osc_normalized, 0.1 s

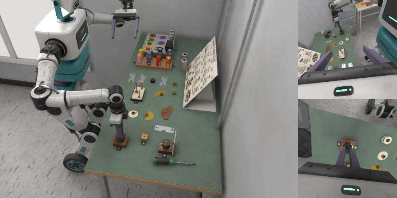R 428 -489 67, 0 0 -100, 3 100 0, 15. L 373 62 305, -1 -81 -59, -99 9 -11, 128. Base. Camera 631 -1267 1014, -6 74 -67, 100 9 1

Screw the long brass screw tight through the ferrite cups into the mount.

[0.000, 0.000, 0.000, 0.000, 0.000, 0.000, 0.99, 0.000, 0.000, 0.000, 0.000, 0.000, 0.000, -1.00, 0.000, 0.000, 0.000]
